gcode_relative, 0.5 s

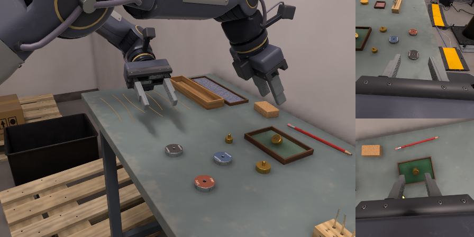R 747 -44 135, 52 0 -85, 0 -100 0, 42. L 550 105 90, 0 -89 -45, -100 0 0, 59. Camera 316 -532 374, 36 82 -44, 92 -40 1

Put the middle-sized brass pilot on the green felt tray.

M2
